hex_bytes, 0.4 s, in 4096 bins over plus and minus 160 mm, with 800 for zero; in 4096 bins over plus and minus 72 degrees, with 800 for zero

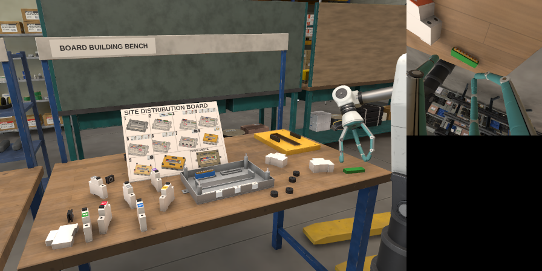R 639 443 1017, 9 77 -64, 99 0 14, 65, tips 0 -102 197, 6 4 200, -6 3 199. Base. Camera 497, -1 30 95, 100 3 0

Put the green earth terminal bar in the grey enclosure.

8A48078B7800800800A1F800800800800800800800800800800800800
